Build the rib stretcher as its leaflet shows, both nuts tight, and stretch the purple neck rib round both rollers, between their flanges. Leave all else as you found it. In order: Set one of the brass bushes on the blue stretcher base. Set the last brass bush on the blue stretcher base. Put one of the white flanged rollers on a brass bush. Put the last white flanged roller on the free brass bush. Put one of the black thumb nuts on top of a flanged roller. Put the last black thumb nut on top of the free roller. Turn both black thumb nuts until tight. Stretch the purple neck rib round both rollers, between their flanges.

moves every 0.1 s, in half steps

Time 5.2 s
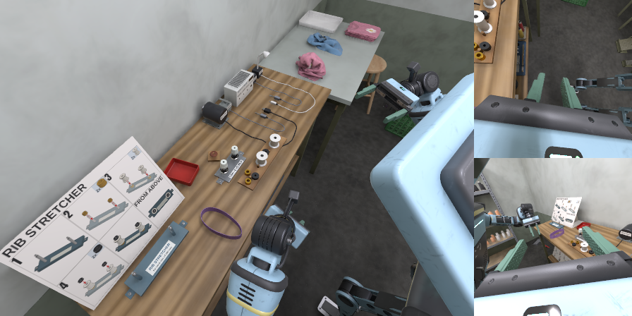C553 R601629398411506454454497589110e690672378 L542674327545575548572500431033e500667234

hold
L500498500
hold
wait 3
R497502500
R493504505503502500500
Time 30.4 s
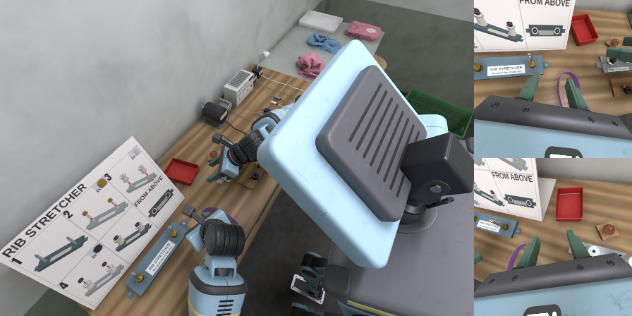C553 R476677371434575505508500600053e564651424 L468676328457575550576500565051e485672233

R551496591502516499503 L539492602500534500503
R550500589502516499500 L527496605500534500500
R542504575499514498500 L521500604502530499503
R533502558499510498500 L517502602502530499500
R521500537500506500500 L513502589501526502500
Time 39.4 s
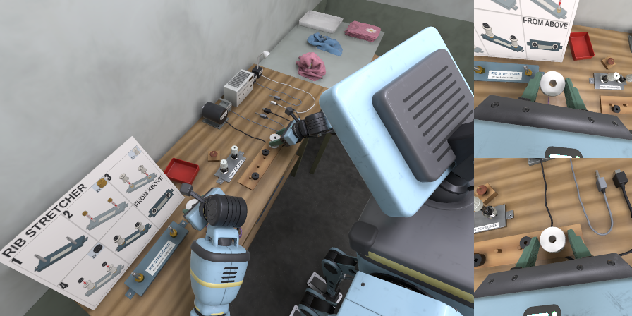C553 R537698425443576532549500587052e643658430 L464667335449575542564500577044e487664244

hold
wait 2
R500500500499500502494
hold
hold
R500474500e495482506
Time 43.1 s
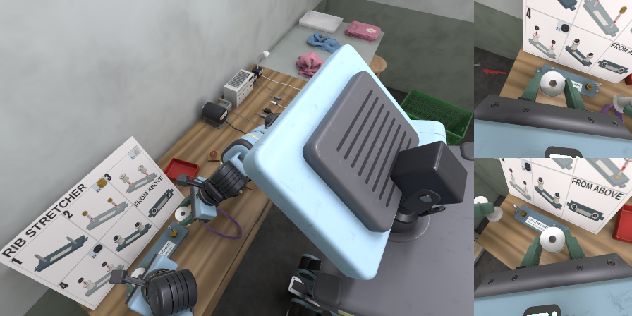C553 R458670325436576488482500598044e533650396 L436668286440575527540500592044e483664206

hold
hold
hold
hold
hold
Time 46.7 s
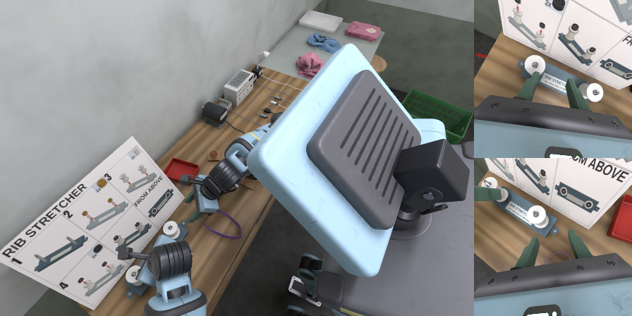C553 R462684338444582487473497596057e541654403 L436682302449584519529496596053e480668223

R574496578509484481496 L552492564496478473500e469458578
R573494576509484481500 L552494564496480473500e475456576
R571494577509484481500 L551492567496480473495e481454577
R571496577507484483500 L551492567498480472500e487454575
R573496581507484483496 L554492567498480472497e493454573
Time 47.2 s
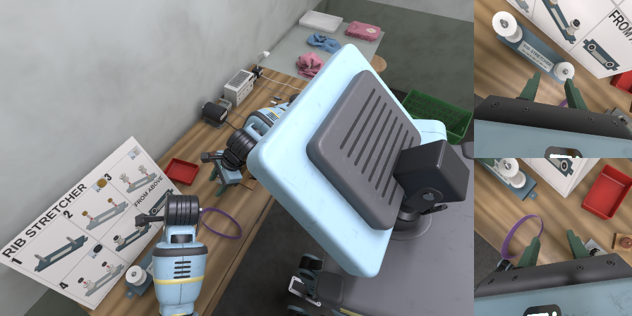C553 R482683359460591487458494591053e557648420 L450680320470595508508495600048e474656244

R572494579509484481500 L553490565496480473500e497454573
R571494577509486481500 L550490565496480473500e502454572
R571494577507486483500 L549492563496480473500e505456567
R571492577509484484497 L547490560497482475497e509456562
R572494579510484483500 L540492550499486481500e509462548
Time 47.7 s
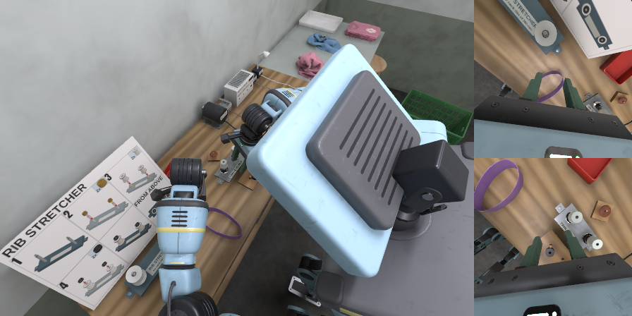C553 R501681381477597491444495583046e577641431 L464678338494600500489499599042e475643263

R572494579509486481500 L527494535501490487500e507470531
R573494576509486481500 L514498517500494493500e504486517
R571494577509484481496
R572502579509484481500
R566512573510486483500
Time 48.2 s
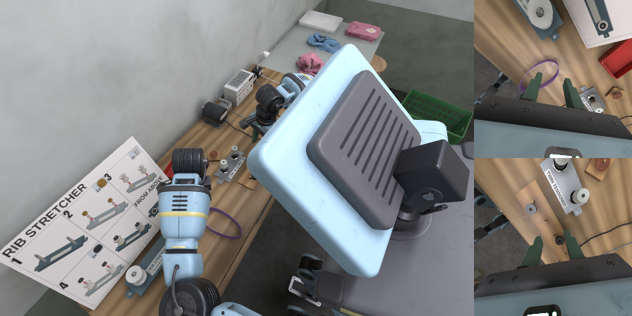C553 R521680403494600497432498573042e595636435 L468677342500600500483500599042e476639268

R547540553506490488500
R525562529
R512564514500498497500
R503550505502500499500
R497528500
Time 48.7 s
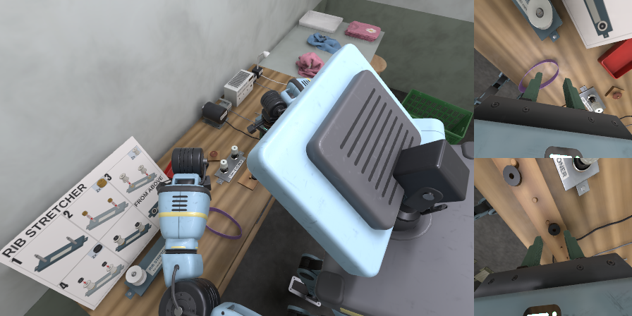C553 R529694411500600500428500570042e602638435 L468677342500600500484500599042e476639268

R499510498
hold
hold
R502516506
R504532509
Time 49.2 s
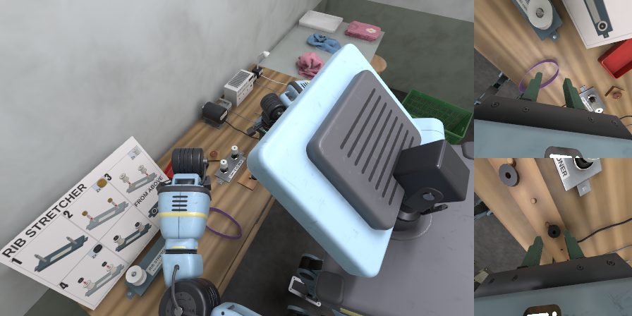C553 R529696411500600500429500570042e603639435 L468677342500600500484500599042e476639268

R506536508
R503530505
R500528503
R500526500
R500514500
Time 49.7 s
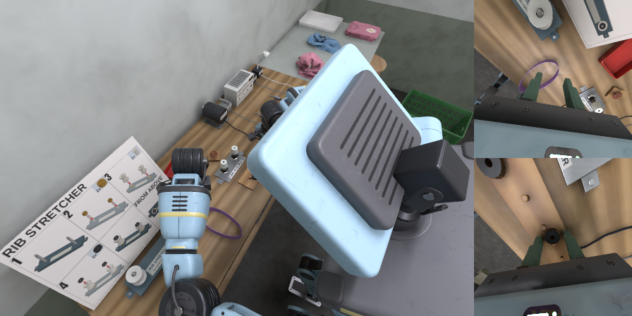C553 R529705412500600500429500570042e603641434 L468677342500600500484500599042e476639268

R500504500
hold
R500500500500500500460
R500500500500500500460
R500500500500500500462
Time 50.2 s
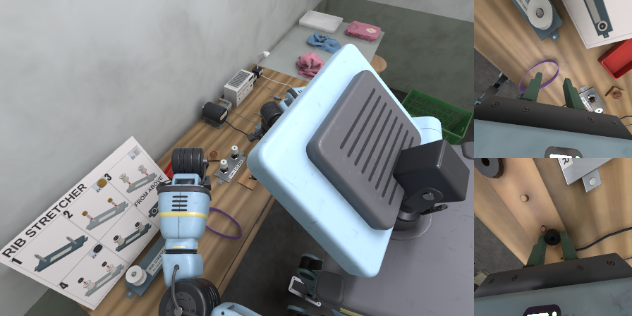C553 R529705413500600500429500570028e603641434 L468677342500600500484500599042e476639268

hold
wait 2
R499472498 L500500507
R499446491500498500500 L501500512e502488510
R492442464500490500500 L501500509e501488504
R484452431500480500500e460494501 L500500503502500499500e500494500
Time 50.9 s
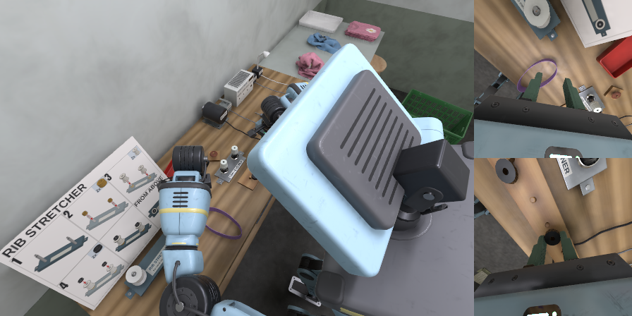C553 R529696409500600500426500568028e602640435 L468677344500600500484500599042e476637269

R476462410500476500500e440500498
R475470401500474500500
R477474397499472498500
R475474398499472498500
R474474396500472500500
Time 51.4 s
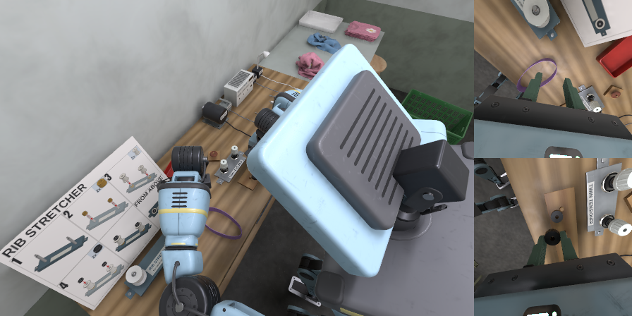C553 R522687382500600500412500547028e581642432 L468677344500600500484500599042e476637269

R474474396500472500500
R475474398500472500500e404498460
R475474398500472500500e403474456
R476474400499474498500e407464450
R477476404499476498500e415472445
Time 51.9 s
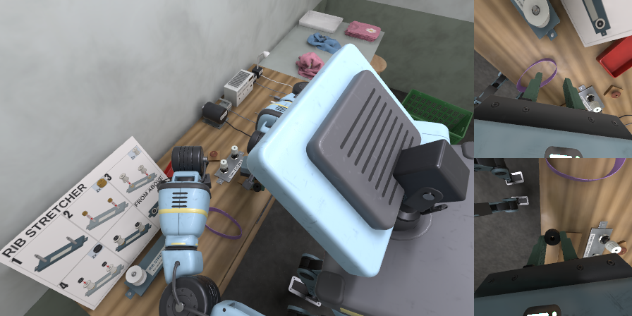C553 R516680354500600501402500522028e554638420 L468677344500600500484500599042e476637269

R482480422498480501500e435472453
R488486445498484501500e457468467
R493492473e479478480
hold
R500502500
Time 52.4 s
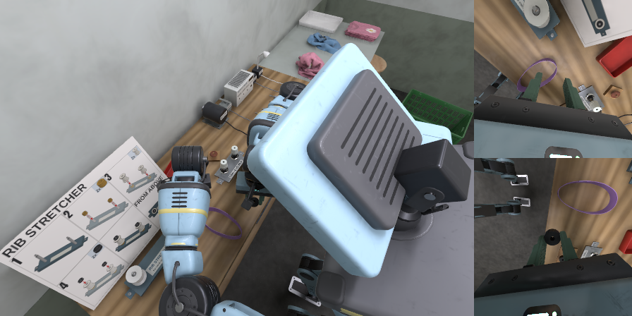C553 R513677341500600500401500510028e544632412 L468677344500600500484500599042e476637269

hold
B500500499
B498499491
B494498477
B489496461
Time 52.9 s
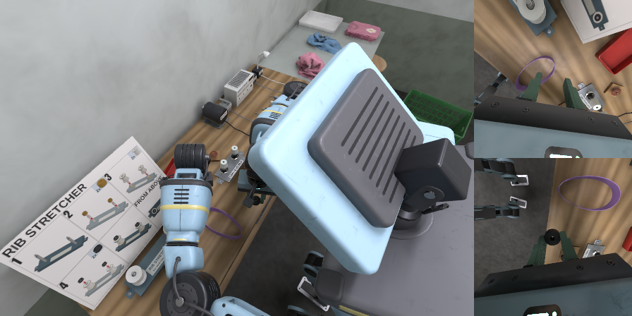C553 R515677344500600500401500514028e549632413 L471677348501600500487500599042e477637272

B486495448
B484495439
B483494434
B482494432
B483495436
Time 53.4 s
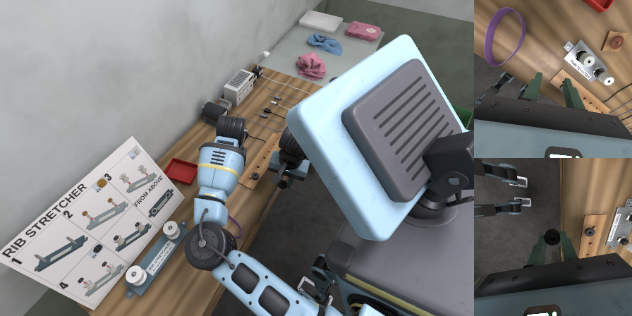C553 R540677359500600500407500536028e588632419 L498677373501600500510500599042e486637298

B485495444
B489496456
B492497469
B496499485
hold
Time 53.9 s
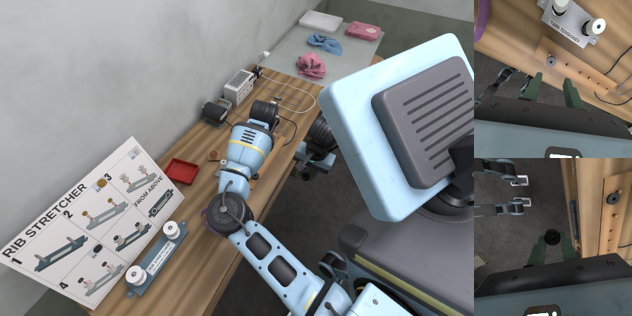C553 R557677365500600500413500550028e614632417 L517677385500600500525500597042e494637313

hold
hold
hold
hold
hold
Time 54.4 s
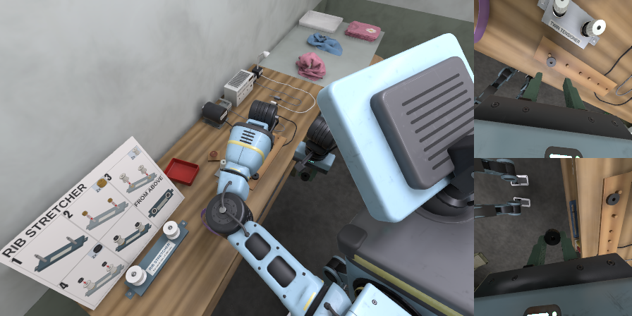C553 R557677365500600500413500550028e614632417 L517677385500600500525500597042e494637313

hold
L498520499
L498540496
L496554495
L495558497
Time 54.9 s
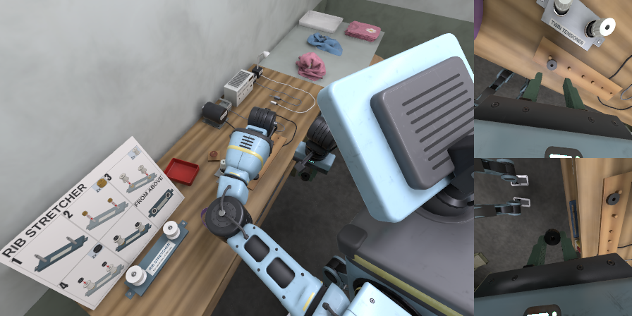C553 R557677365500600500413500550028e614632417 L517684385501600500525500597042e494641312

L497552498
L498538496
L498518499
hold
L500500500
hold
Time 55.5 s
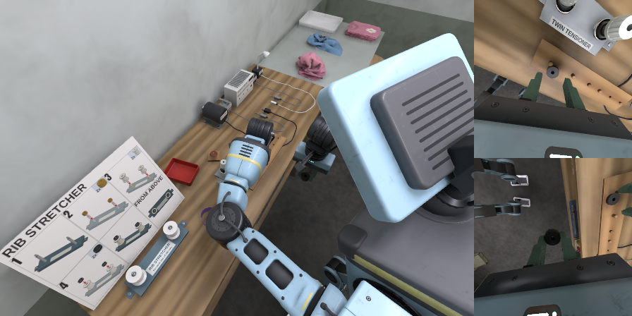C553 R557677365500600500413500550028e614632417 L516693384500600500525500597042e494646310

L500504500
L500518500
L500534500
L500536500
L498532499
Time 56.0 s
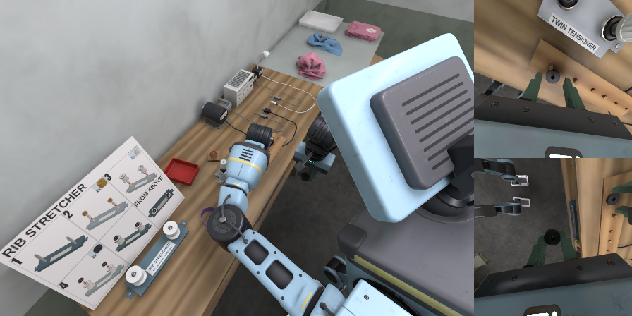C553 R557677365500600500413500550028e614632417 L516700384501600500525500597042e494648310

L500526500
L500524500
L500514500
hold
L500500500
